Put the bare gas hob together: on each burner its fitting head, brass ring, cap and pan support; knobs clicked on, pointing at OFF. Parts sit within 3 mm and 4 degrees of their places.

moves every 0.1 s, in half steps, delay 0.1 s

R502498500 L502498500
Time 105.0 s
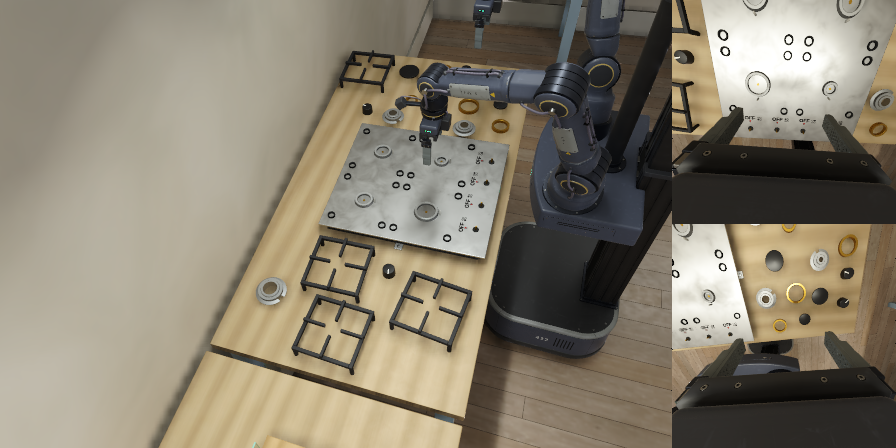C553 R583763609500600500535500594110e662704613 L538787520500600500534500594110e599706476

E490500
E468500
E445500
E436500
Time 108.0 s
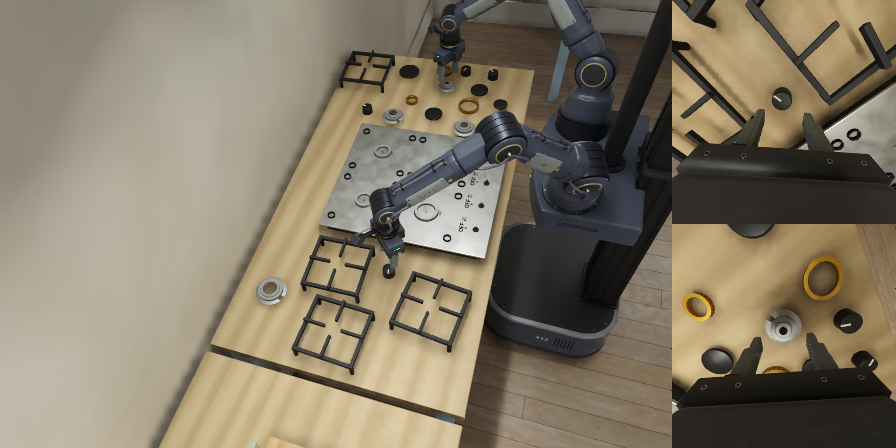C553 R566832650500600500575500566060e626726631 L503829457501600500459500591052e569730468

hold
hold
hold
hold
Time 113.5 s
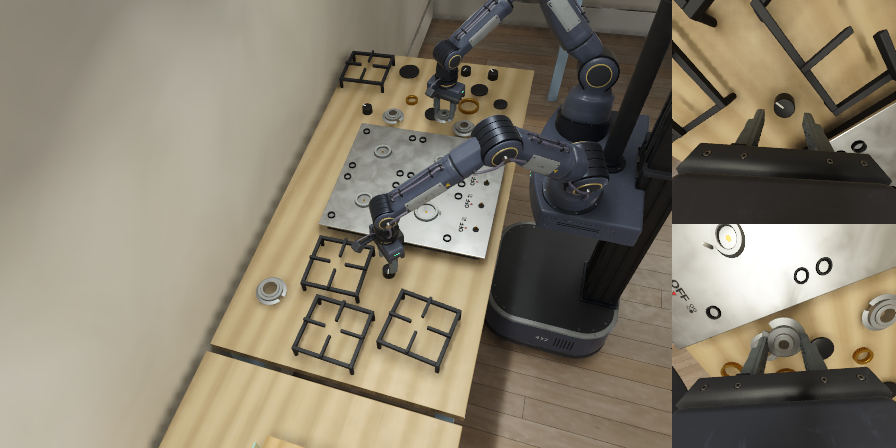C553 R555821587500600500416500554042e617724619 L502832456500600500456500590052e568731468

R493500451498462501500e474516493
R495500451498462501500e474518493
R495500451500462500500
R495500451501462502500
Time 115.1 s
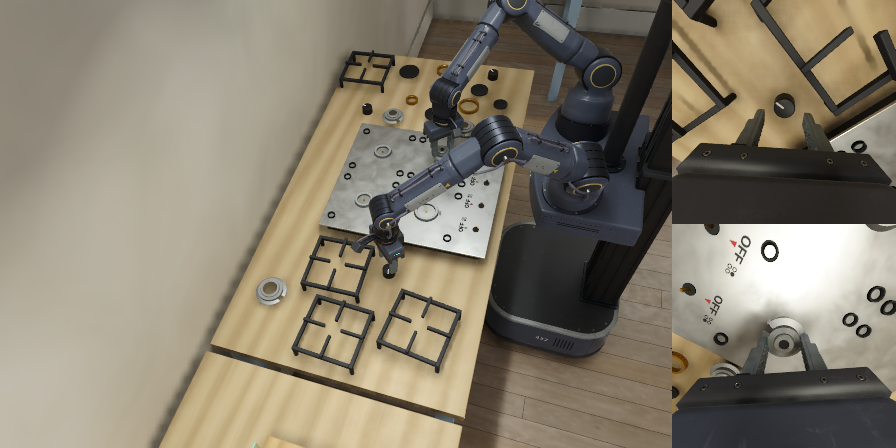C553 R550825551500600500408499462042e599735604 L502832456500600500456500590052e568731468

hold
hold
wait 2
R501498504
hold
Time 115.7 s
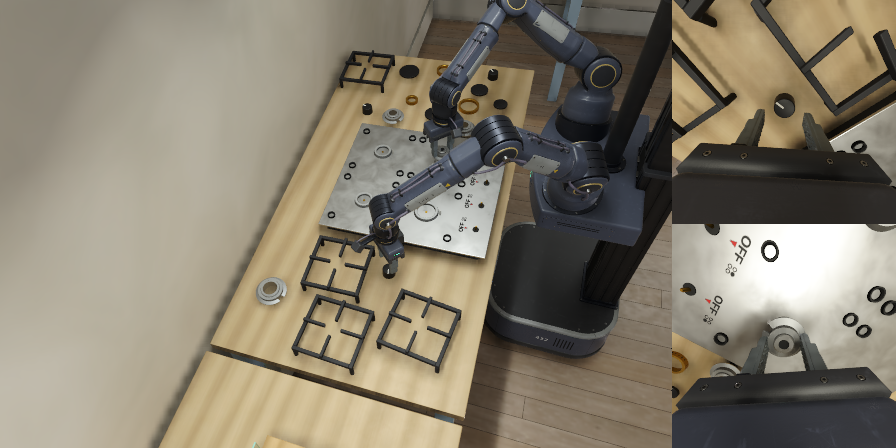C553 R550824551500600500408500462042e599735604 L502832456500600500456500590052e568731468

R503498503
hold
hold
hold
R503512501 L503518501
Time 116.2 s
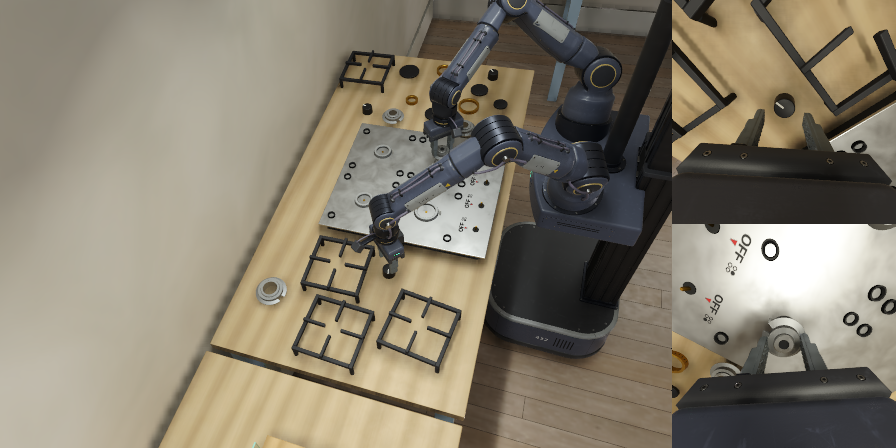C553 R550824552500600500408500462042e599735605 L502832456500600500456500590052e568731468

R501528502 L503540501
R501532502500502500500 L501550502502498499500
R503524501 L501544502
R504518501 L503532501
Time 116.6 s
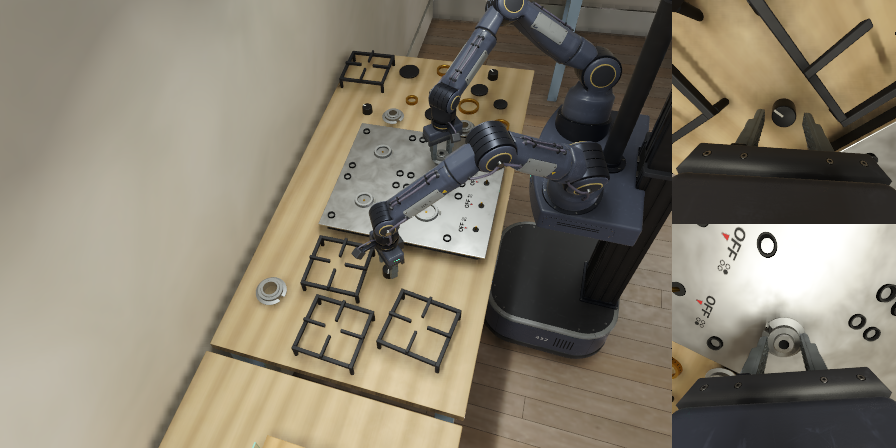C553 R549830552500600500407500463042e598737604 L502841456501600501455500589052e565735467

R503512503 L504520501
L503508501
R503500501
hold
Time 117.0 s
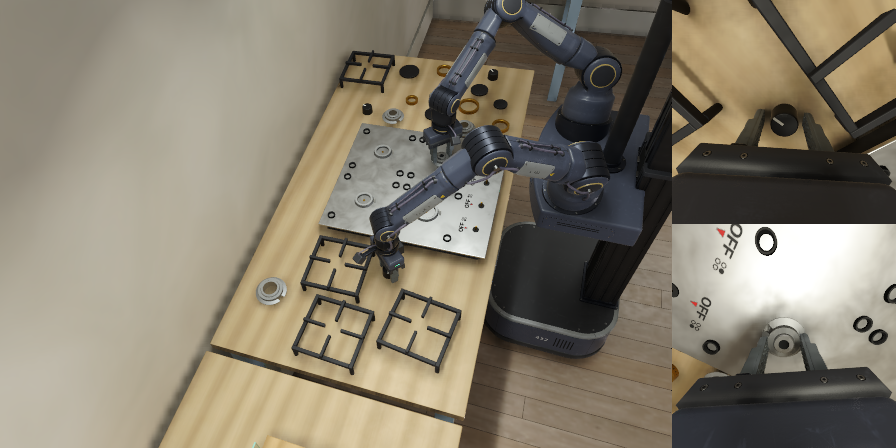C553 R550832552500600500407500463042e597739604 L502845456500600501455500589052e563737467

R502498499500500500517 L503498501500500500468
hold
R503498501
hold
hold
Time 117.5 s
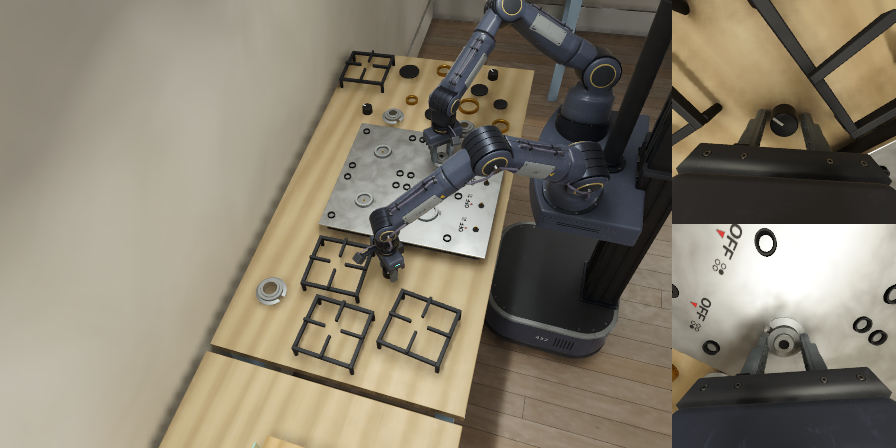C553 R550832552500600500407500463042e597739604 L502845456501600501455500589041e563738467

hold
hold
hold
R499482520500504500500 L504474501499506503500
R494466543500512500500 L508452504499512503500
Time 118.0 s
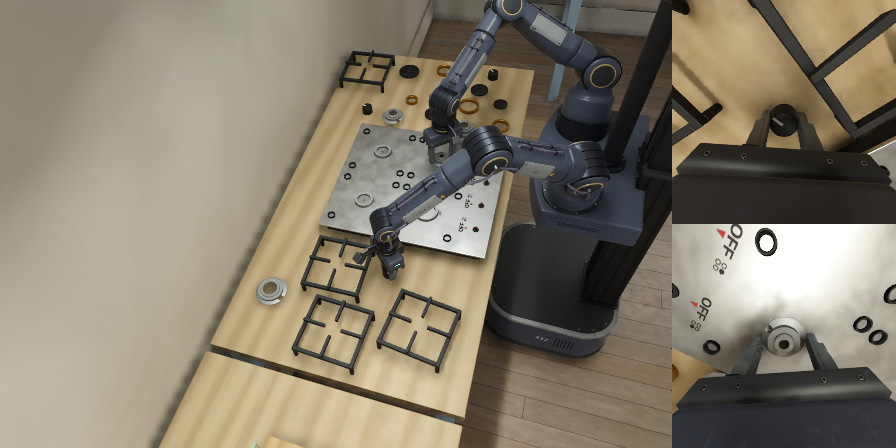C553 R550832552500600500407500463059e597739604 L502845456501600501455500589035e563738467

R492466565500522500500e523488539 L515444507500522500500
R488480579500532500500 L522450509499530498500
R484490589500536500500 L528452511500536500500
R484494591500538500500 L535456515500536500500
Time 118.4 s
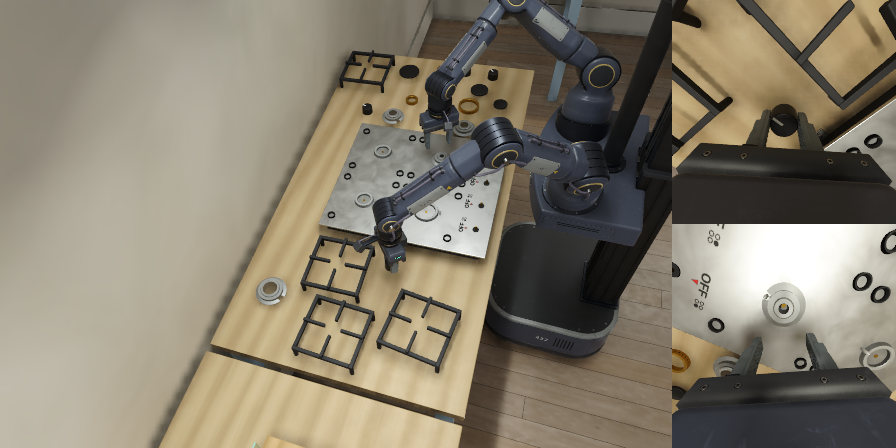C553 R547827564500600500403500478059e602736611 L505835457500600500469500595035e569730466

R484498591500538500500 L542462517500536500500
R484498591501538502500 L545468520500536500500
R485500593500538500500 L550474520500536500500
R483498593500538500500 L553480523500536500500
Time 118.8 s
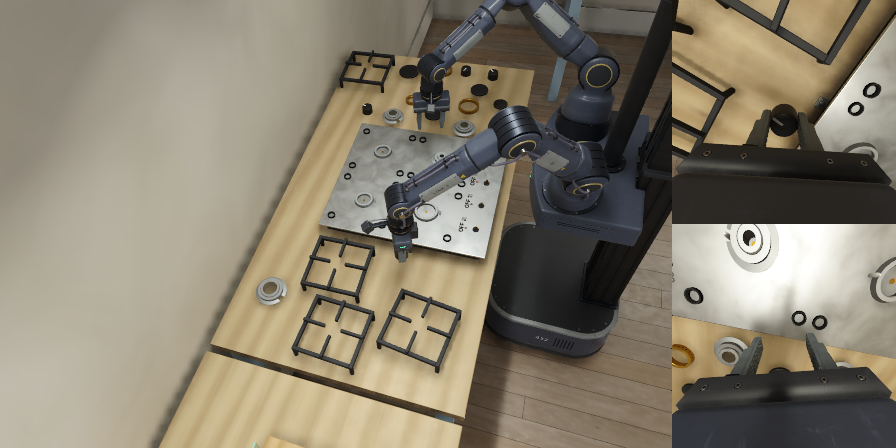C553 R543826584500600500400500506059e606735619 L513827460500600500496500600035e577722465

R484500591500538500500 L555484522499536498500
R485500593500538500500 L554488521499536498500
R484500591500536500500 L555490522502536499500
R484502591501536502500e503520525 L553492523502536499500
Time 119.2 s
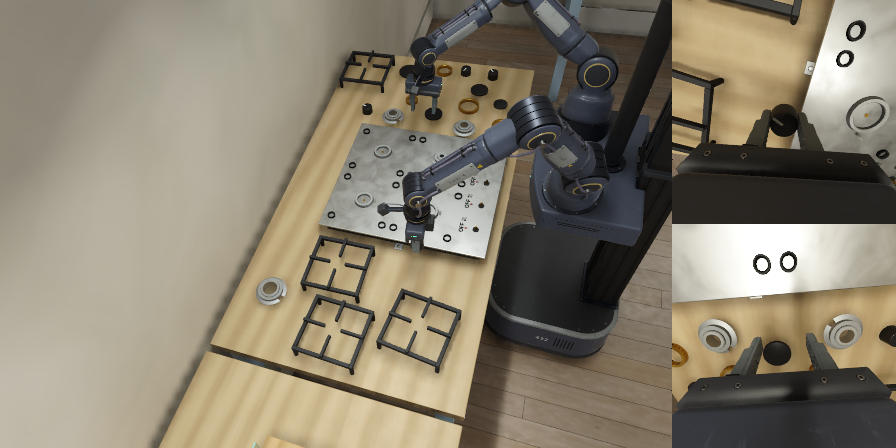C553 R539826604500600500406500535059e609737625 L524823465500600500524500597035e586716464

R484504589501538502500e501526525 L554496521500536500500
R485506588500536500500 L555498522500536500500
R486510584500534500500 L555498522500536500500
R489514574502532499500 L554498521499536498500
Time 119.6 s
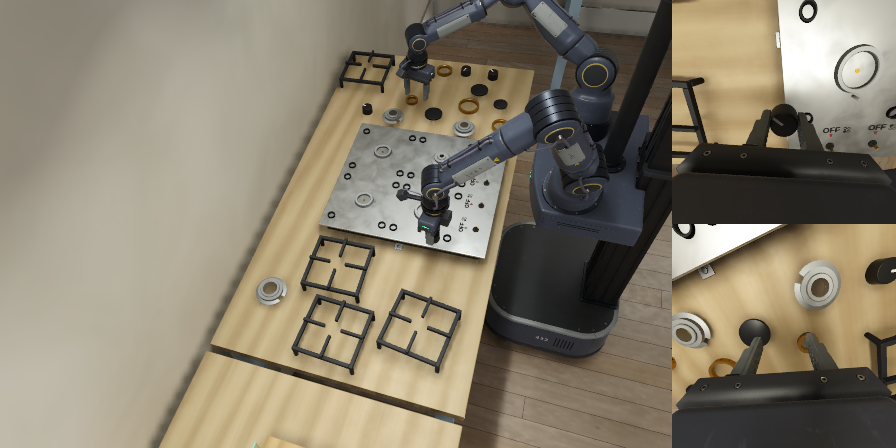C553 R535827624500600499419500559059e609741630 L536823470500600500550500587035e594712463

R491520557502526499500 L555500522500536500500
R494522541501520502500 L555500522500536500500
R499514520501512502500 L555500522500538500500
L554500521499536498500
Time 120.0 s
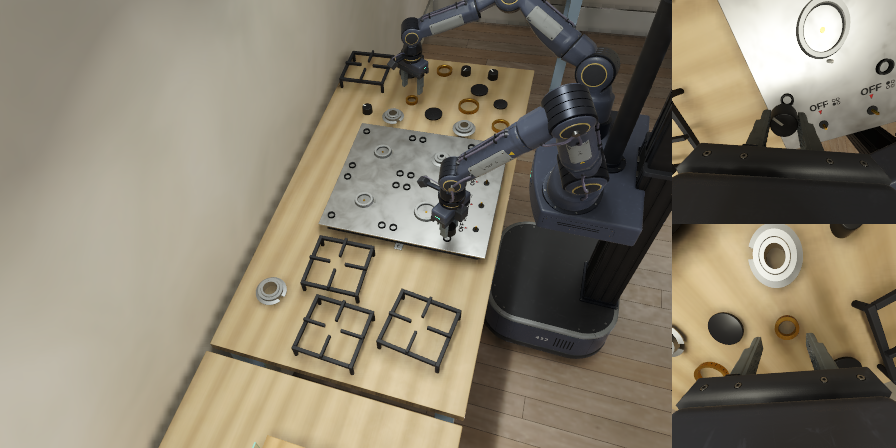C553 R533832637500600500433500574059e607747632 L547823475500600500571500570035e602708462

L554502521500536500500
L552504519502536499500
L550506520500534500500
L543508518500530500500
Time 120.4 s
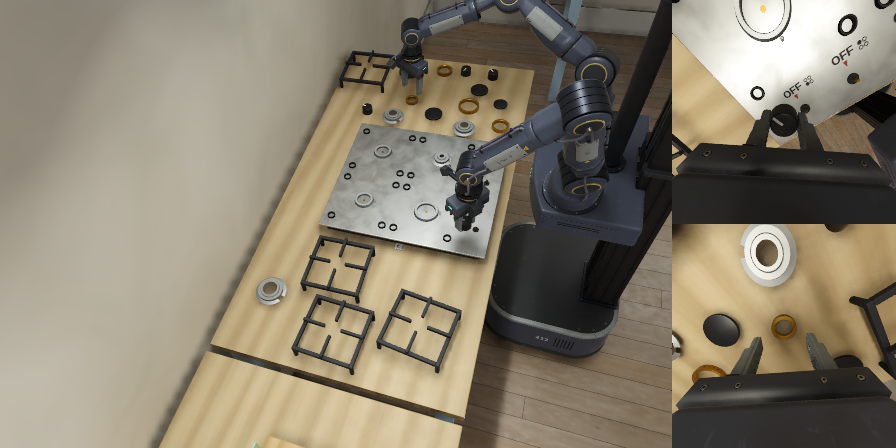C553 R533832637500600500434500575059e607747632 L559824479500600500588500548035e608706462

L535510513500524500500
L524510508500518500500
L515508505
hold
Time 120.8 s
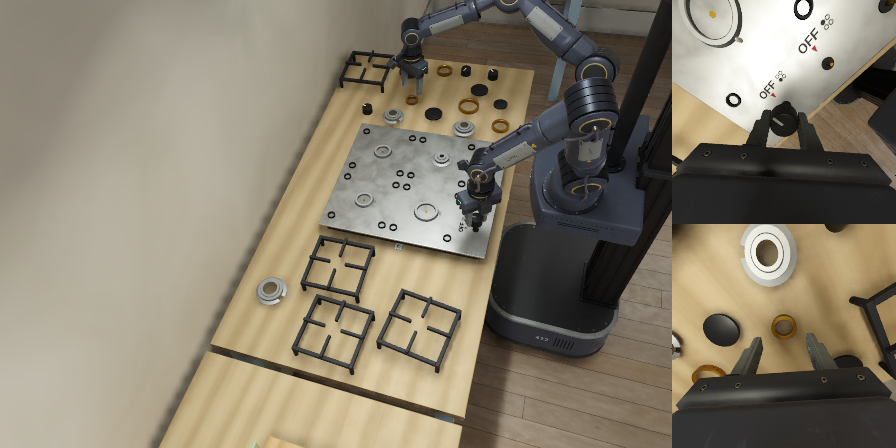C553 R533832637500600500434500575059e607747632 L566826482500600500595500530035e610706462

hold
L502498499500500500500
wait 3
L499500498
hold
hold
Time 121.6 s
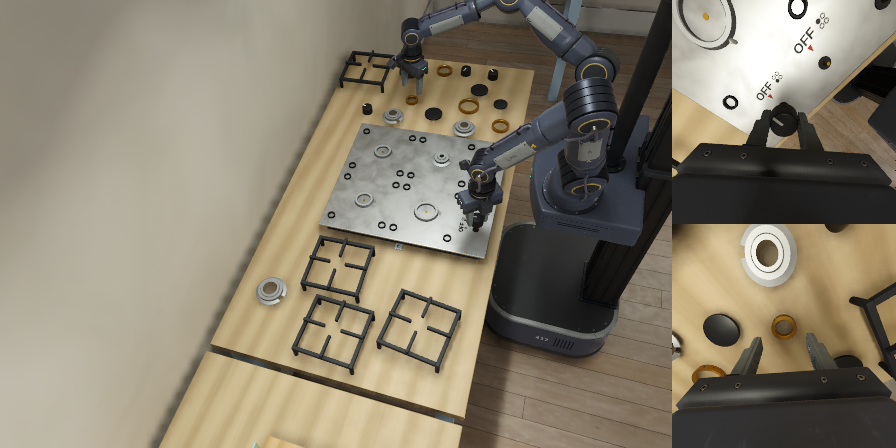C553 R533832637500600500434500575059e607747632 L567826483500600500596500529035e610706462

hold
R499534498 L504508501
R499564498 L504518501
R502558499 L503522501
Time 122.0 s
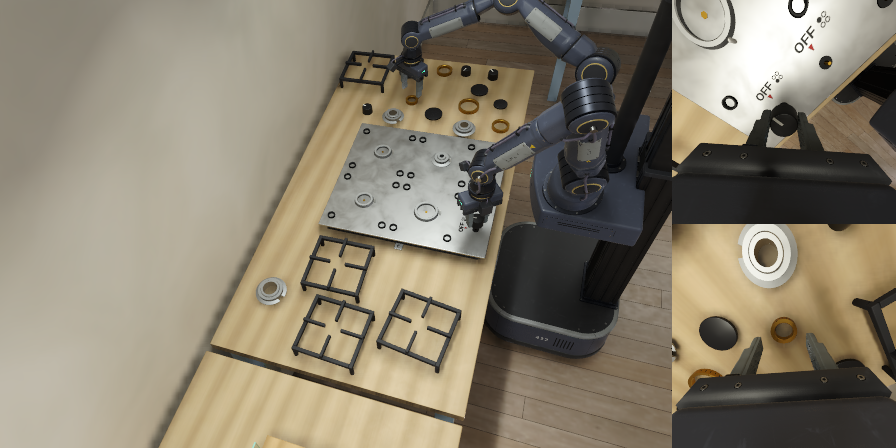C553 R533837637500600500434500575059e606749632 L567828483500600500596500529035e609706462

R503534501 L502522499
R502520499 L502522499
R502514499 L502520499
R502508499 L502518499
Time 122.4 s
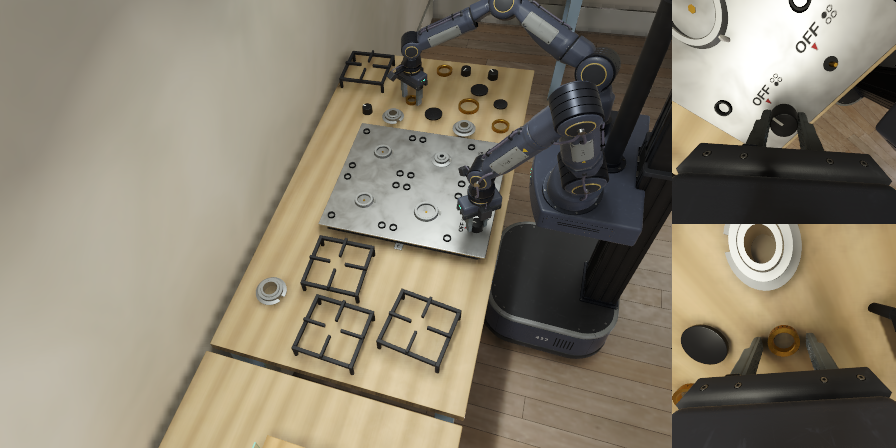C553 R533844637500600500434500575059e604753633 L567832483500600500596500529035e604708463

L502516499
L502516499
R502498499 L502520499
hold
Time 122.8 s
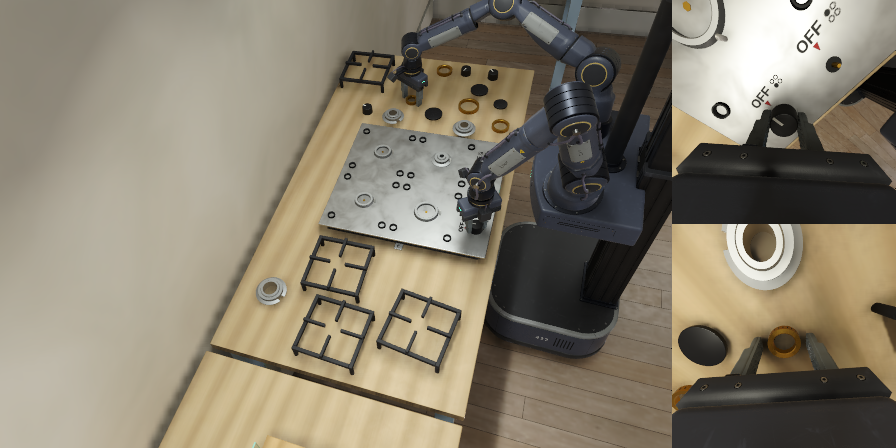C553 R533845637500600500434500575059e604754633 L567834483500600499596500529035e601708463

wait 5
R499496498
hold
hold
hold
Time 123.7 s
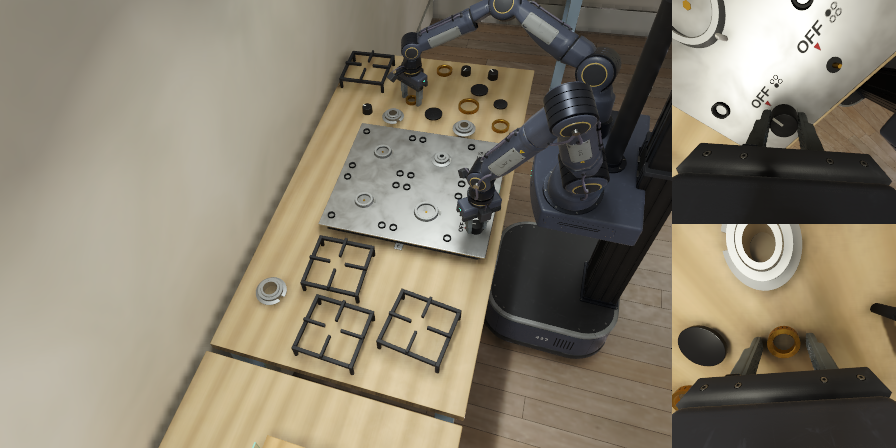C553 R533845637500600500434500575059e604754633 L567835483500600499595500530035e601708463

R501498497500500500468 L502512499
L502504499
L502500499
L502496499
hold
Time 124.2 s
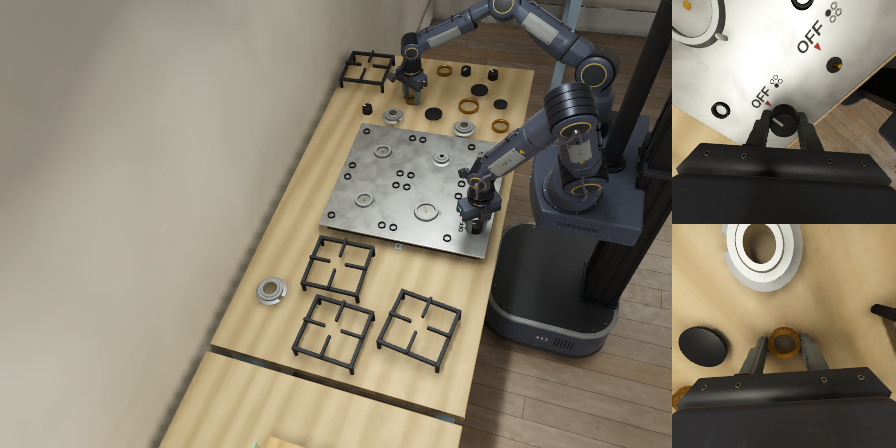C553 R532845637500600500434500575043e604754633 L567835483500600499595500530035e602708463

L502496499500502500517
hold
L502498499
hold
hold
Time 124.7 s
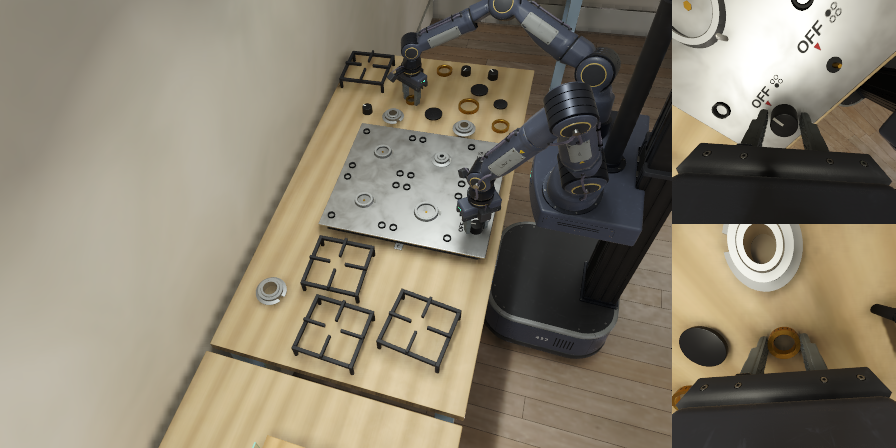C553 R532845637500600500434500575043e604754633 L567834483500600499596500530051e602708463

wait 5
R503498501
hold
hold
R502500499
hold
R502494499 L502494499
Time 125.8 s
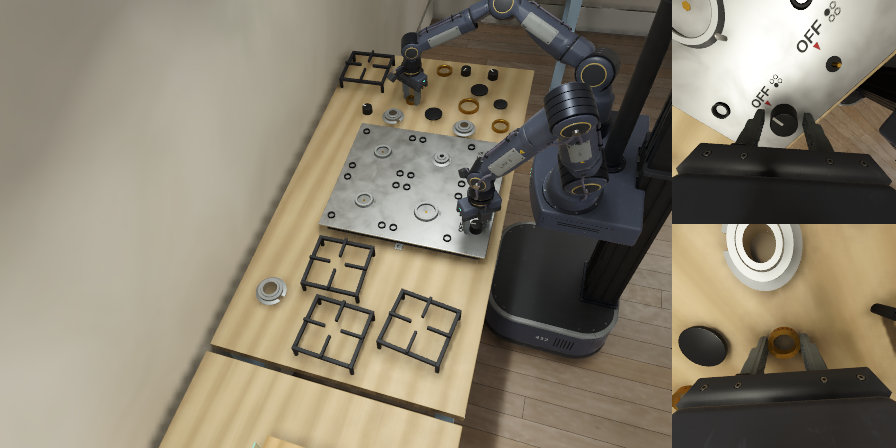C553 R533845637500600500434500575043e604754633 L567834483500600499596500529052e602708463

R502470495 L501470497
R504444488 L497446491500498500474
R510428469 L484444463500488500500
R512426451 L472454434500478500500
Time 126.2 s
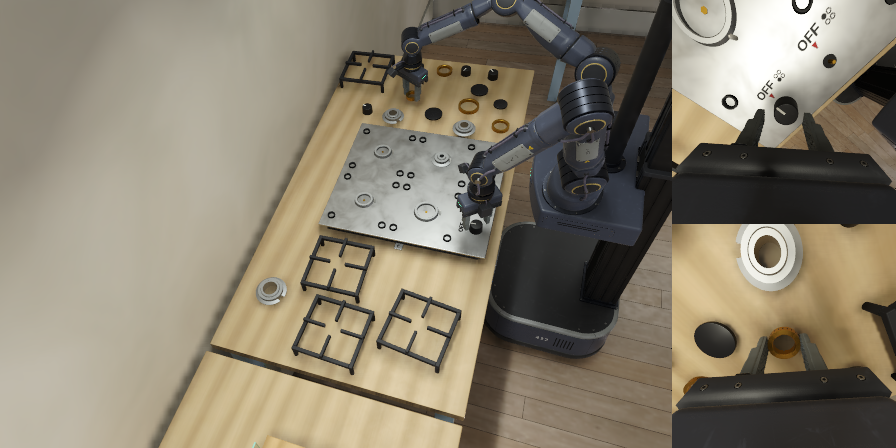C553 R533839636500600500434500575043e605750632 L566828482500600499595500530052e608706462

R514434429 L462470414502470499500
R517446413 L457480405500466500500
R520462403e508464476 L455490401500464500500
R522474403 L455494401498464501500
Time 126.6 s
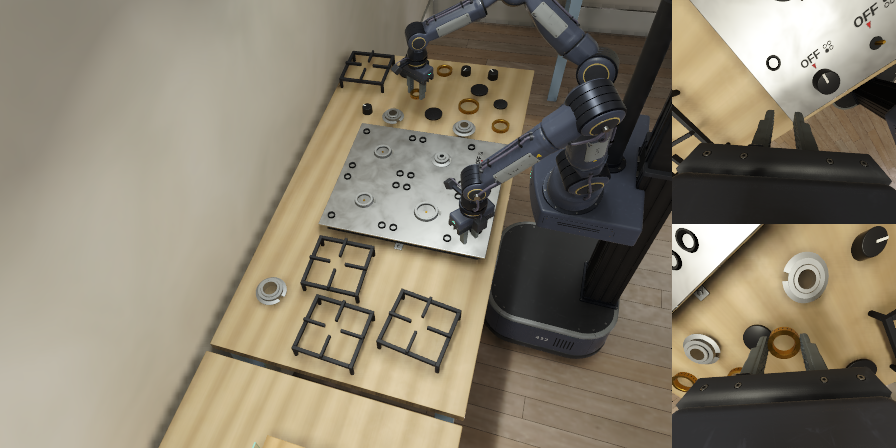C553 R536825619500600500434500575043e609739627 L557821462501600500586499551026e612706461

R523482400 L455498401498464501500
R522488398 L456500403498464501500
R522494398 L457500405500464500500
R522498398 L458502407501466502500
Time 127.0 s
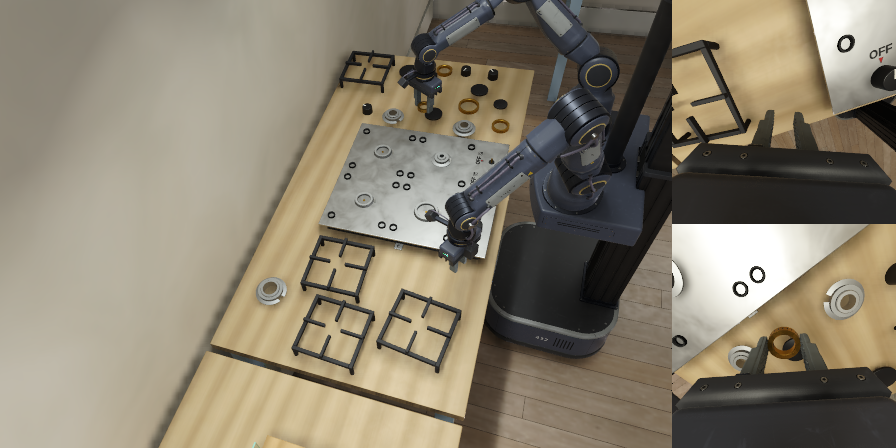C553 R540822600500600500434500575043e609732620 L548821444501600500571499570026e604709458

R522500398 L459504411499468503500
R522500398 L464508419498470501500
R521500401 L473512437498476501500
R522502403 L482516456498482501500
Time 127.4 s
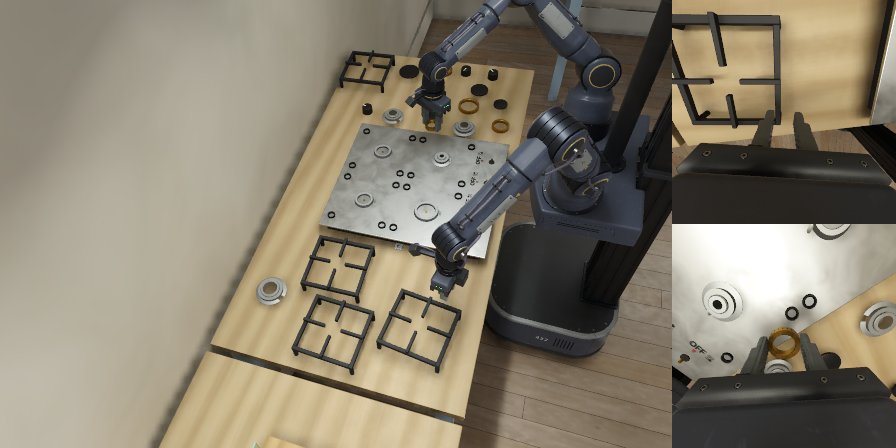C553 R545822575500600500434500575043e607729611 L538822422501600500550499587026e594716454

R522506409 L492510477498490501500
R519508418 L499502496501496502500
R517512434
R511512454
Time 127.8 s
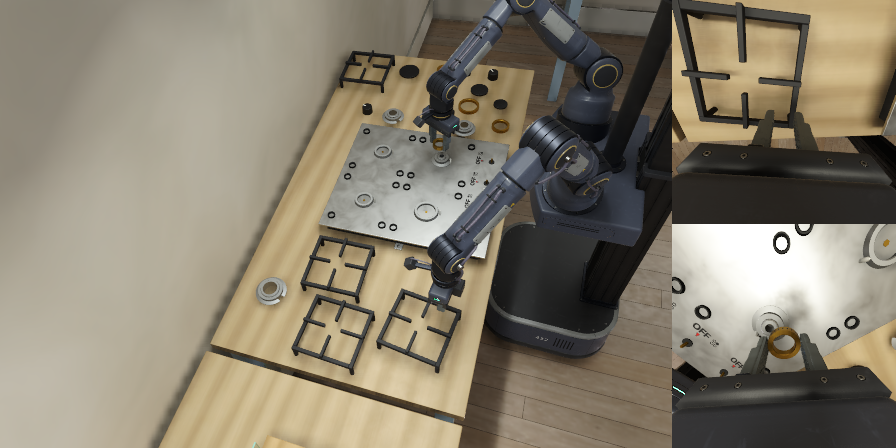C553 R549824556500600500434500575043e604729600 L536824418500600501544499590026e590719452

R506508476
hold
R503498501
hold
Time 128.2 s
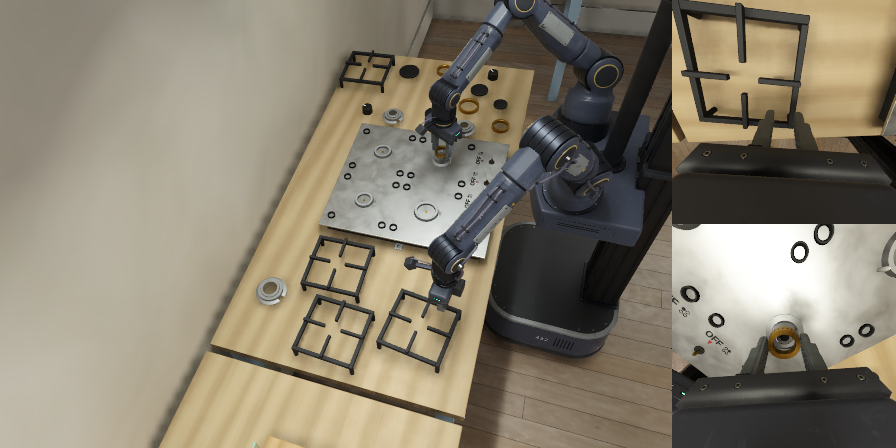C553 R549825551500600500434500575043e602729596 L536824418500600501544500590026e590719452

hold
hold
L503496501
R501498504
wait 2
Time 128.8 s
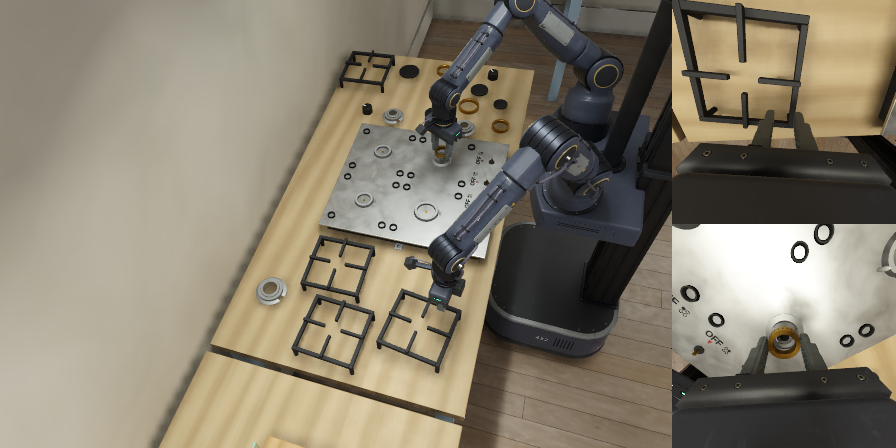C553 R549825551500600500434500575043e602729596 L536824418500600501544500590026e590719452

hold
R503508501
R505516502
R505518502
R503514501
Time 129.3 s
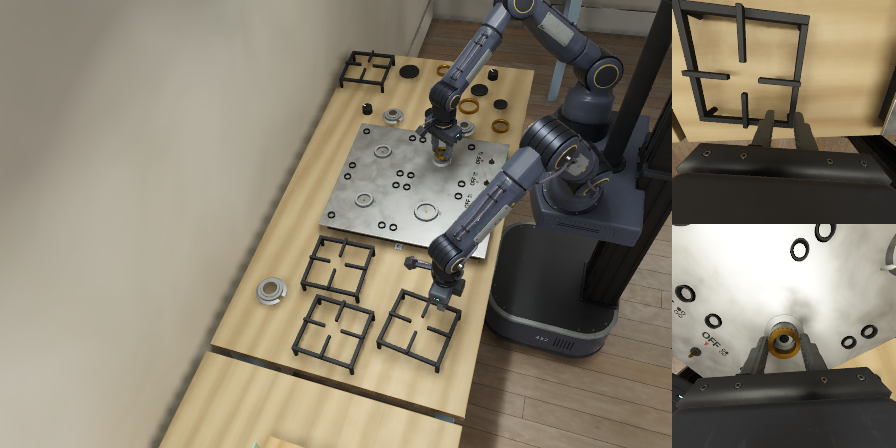C553 R550828551500600500434500575043e601730596 L536824418500600501544500590026e590719452

R503510501e491512505
R503508501498500501517e494510506
hold
hold
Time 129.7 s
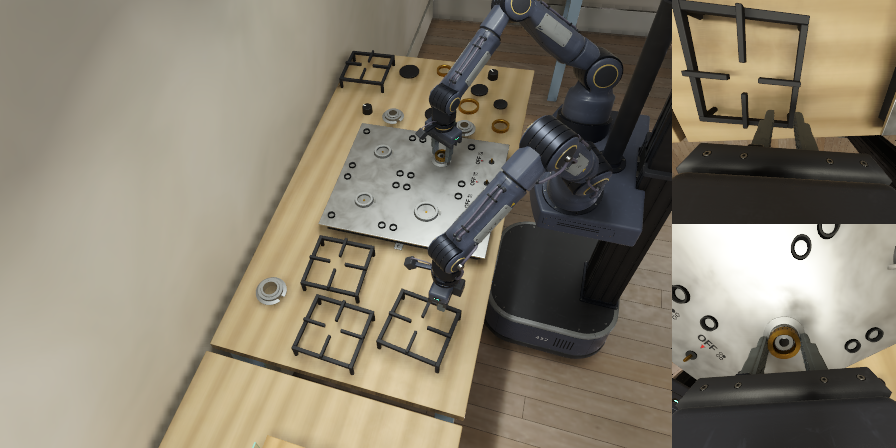C553 R550830551500600500434500575043e600732597 L536824418500600501544500590026e590719452

hold
hold
hold
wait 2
R506476506
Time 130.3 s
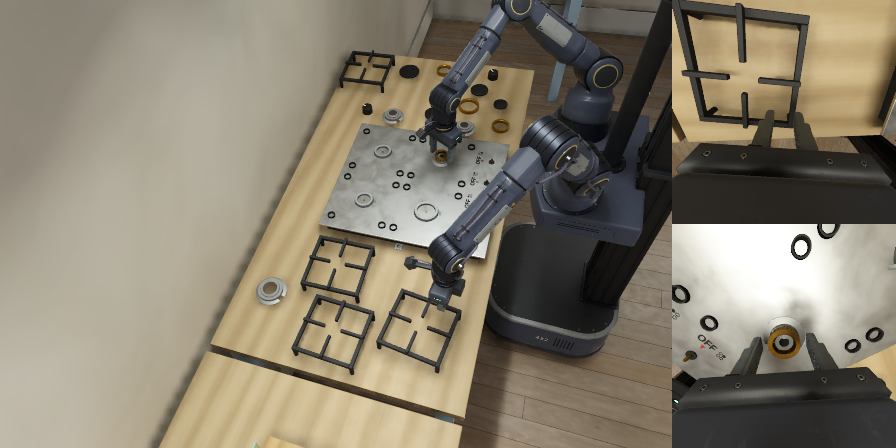C553 R550830551500600500434500575060e600732597 L536824418500600501544500590026e590719452

R514456516500500500503
R536462540500508500500
R555480563500516500500
R566492576500522500500
